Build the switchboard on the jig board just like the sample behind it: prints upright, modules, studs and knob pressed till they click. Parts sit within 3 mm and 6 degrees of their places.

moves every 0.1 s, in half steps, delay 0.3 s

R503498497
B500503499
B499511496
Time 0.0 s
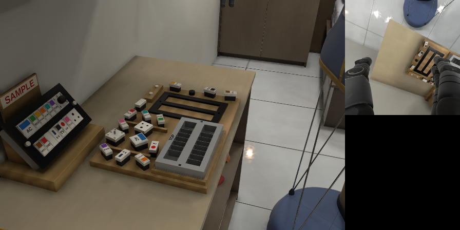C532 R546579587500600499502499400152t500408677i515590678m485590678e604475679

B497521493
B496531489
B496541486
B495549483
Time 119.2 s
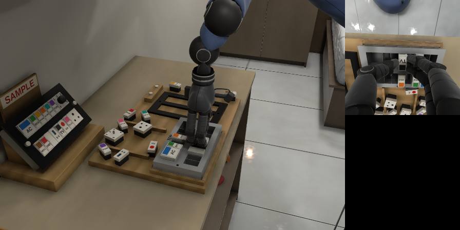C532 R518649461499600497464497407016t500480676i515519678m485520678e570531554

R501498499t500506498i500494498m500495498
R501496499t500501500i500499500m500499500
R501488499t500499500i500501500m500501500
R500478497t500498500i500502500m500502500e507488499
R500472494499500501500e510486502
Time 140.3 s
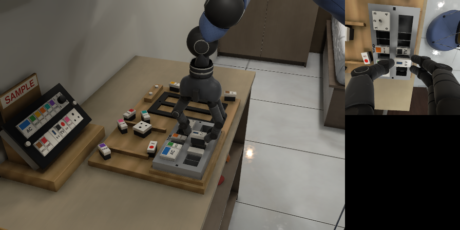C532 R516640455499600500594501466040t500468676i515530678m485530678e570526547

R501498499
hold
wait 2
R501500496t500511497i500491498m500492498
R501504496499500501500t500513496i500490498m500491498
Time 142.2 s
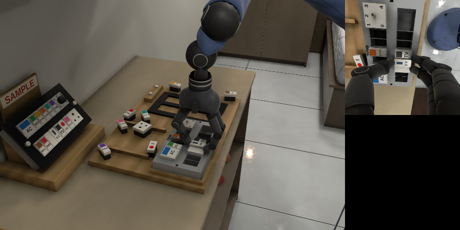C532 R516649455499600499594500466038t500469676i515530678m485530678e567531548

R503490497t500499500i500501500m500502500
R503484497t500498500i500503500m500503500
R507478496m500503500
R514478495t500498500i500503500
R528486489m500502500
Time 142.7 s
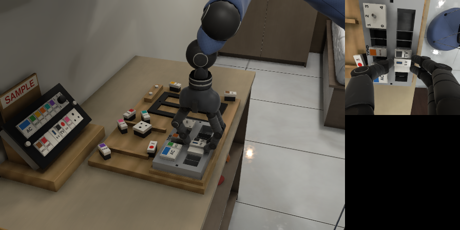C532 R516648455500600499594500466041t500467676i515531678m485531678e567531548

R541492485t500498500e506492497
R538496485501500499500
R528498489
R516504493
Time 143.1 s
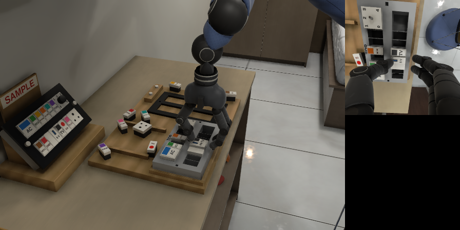C532 R520644454499600499594500466046t500465676i515534678m485534678e568529548

R506508497
R501514499
R500518497
R499526499t500499501
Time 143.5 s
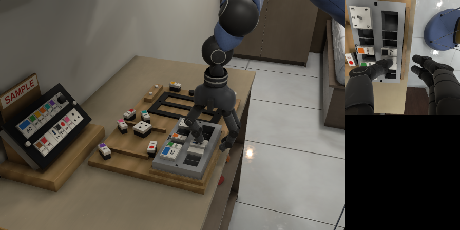C532 R525645452500600500594500466047t500464676i515534678m485534678e569528548

R499534499t500497502
R499536499
R501530499t500495503
hold
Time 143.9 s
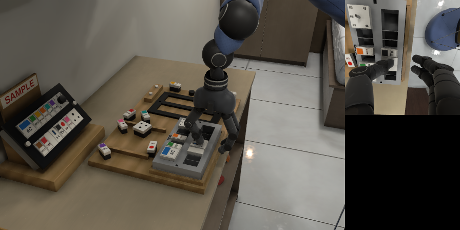C532 R525647452498600500594502466045t500467675i515534678m485534678e568529548

R503526497t500493504
R504514499t500492504
R506502497t500491505
R506498497t500491504
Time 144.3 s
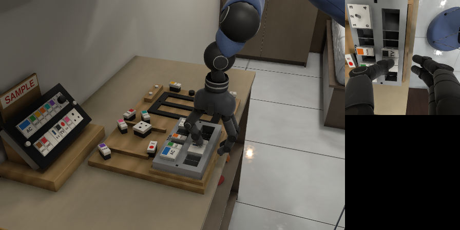C532 R524648452496600501594504466044t500468674i515534678m485534678e567530547

R504498499t500491503
R503500497
R501500499t500493501
hold
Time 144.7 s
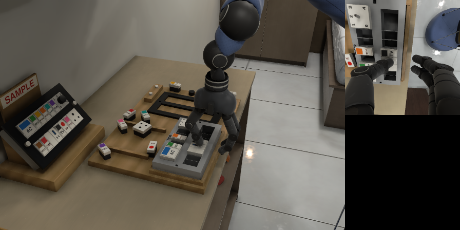C532 R525647452498600500594502466047t500465678i515534678m485534678e568529548

Rt500495500
R500500500t500494500i500503500m500503500
R499486504e507492504
R495472515t500496499
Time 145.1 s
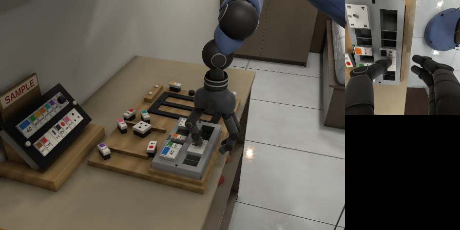C532 R525647452499600500594501466050t500461678i515534678m485534678e568530548

R492474541500502500500t500502499
R486486566t500505499
R479492587500504500500e529504561
R476496596e533504563
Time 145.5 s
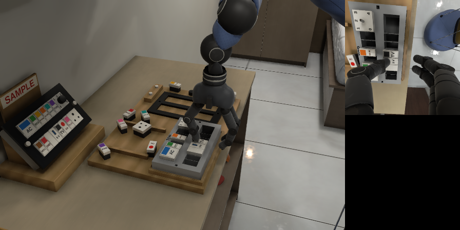C532 R524643455500600500594500466058t500456678i515537678m485537678e570527549

R477498600501504499500e534508564
R476498601e533512563
R476498601501504501500e533512560
R477498603501504501500e534512556
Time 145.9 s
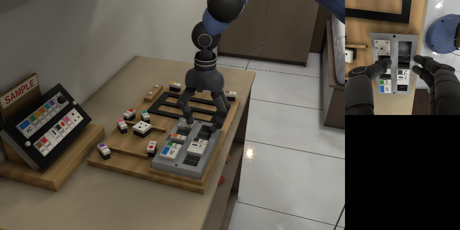C532 R520642475500600499593500464054t500461677i515537678m485537678e576528562

R477498603501504501500e533512551
R476498601503504500500e532512547
R474496600503504500500e529512542
R474496600e529512542
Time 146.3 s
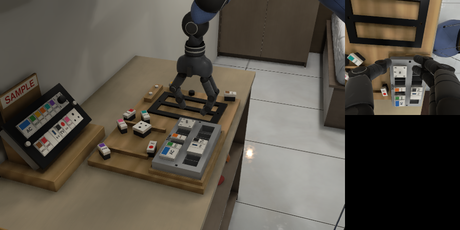C532 R514643498500600499592499461053t500461677i515537678m485537678e585530576

R477498603501504501500e528512540
R478498601501504501500e526514536
R476498601501504501500e522516531
R474498600503504500500e518512524
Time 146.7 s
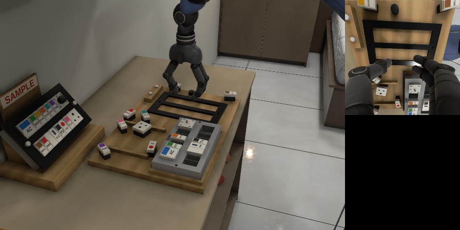C532 R508642522500600499591499459053t500461677i515537678m485537678e592532586

R476496599503504500500e515512521
R477496594e514512520
R482498582501502501500e510512516
R486500558501502501500
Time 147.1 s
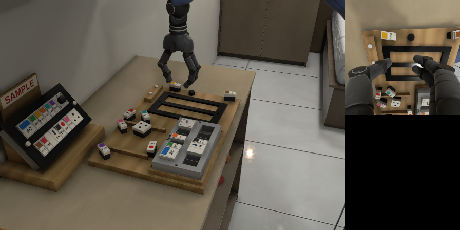C532 R503643545501600499590499456053t500461677i515537678m485537678e598534593

R494510531
R498520510
R500520500
R501512499
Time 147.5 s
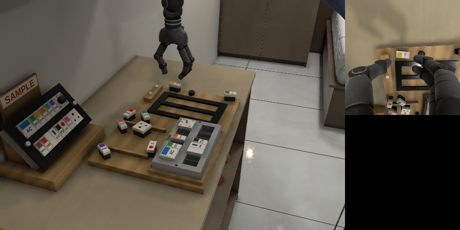C532 R499643561500600499589499454053t500461677i515537678m485537678e601537597

R501504499
hold
hold
hold
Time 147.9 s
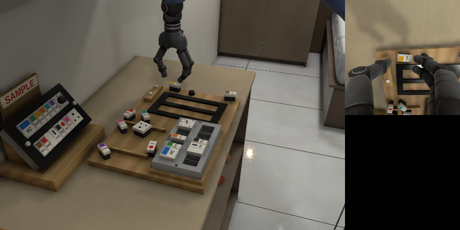C532 R499648562500600500589500454053t500461677i515537678m485537678e600539598

hold
R507502496500502500500
R511508495500504500500
R510520496
R506530497t500505500i500495500m500496500
R503528497t500506500i500494500m500495500
R503520497t500506500m500495500
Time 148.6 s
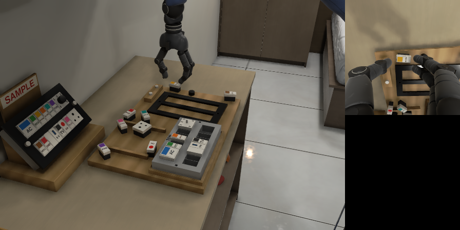C532 R500649562500600500588500453053t500461677i515537678m485537678e601540599

R503510497t500506500i500494500m500495500
Rm500495500
Rt500503499i500498499m500499500
Rt500506498i500497499m500497499
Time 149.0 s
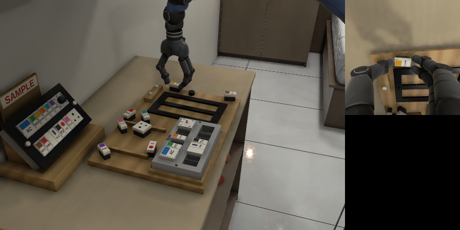C532 R500655562500600500588500453044t500466677i515532678m485533678e600543601

Rt500509497i500494498m500495498
hold
Ri500493498m500494498
Rt500508498
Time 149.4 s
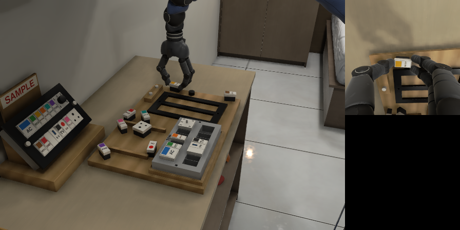C532 R500656562500600500588500453040t500468677i515531678m485531678e600543601

R501494496m500494499
R502484490e496492493
R500470480
R501444455
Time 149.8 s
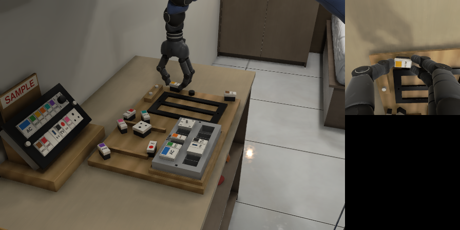C532 R500656562500600500588500453039t500469677i515530678m485531678e600543601

R503428428500496500500
R502434407e478464457
R502456395501496499500e470470451
R502480393501496499500e461486454
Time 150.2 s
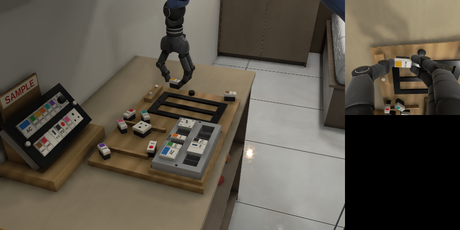C532 R500645553500600500589500454039t500469677i515530678m485531678e599537596

R502492390500496500500e461494457
R502498393500494500500e460496455
R503498391e458498454
R502496390497496500500e458498451
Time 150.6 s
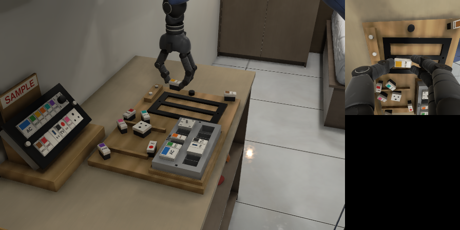C532 R500639532500600501590500456039t500469677i515530678m485531678e594532588

R502496390497496500500e458498448
R502496390499496501500e463484436
R502498390500494500500e469470424
R503498391e467480426
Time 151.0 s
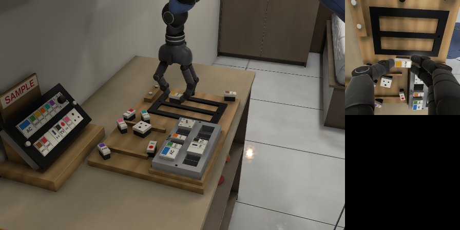C532 R500640508500600500591500459039t500469677i515530678m485531678e585530577

R503496391497496500500e464496434
R500498394497496500500
R502498398499496501500
R503498414500496500500
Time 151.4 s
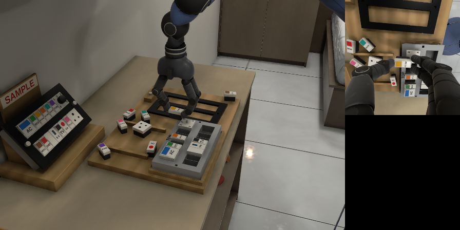C532 R500639481500600500593500463039t500469677i515530678m485531678e576525557

R503498436500496500500
R501502463
R502506484
R501506496
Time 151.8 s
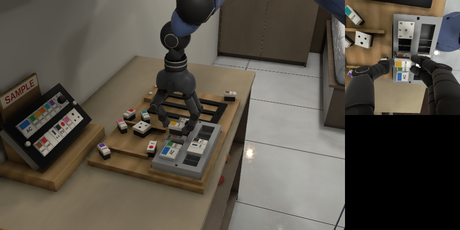C532 R500640462500600501594500466039t500469677i515530678m485531678e569525544

R501504499
Re500502500
hold
R503498497
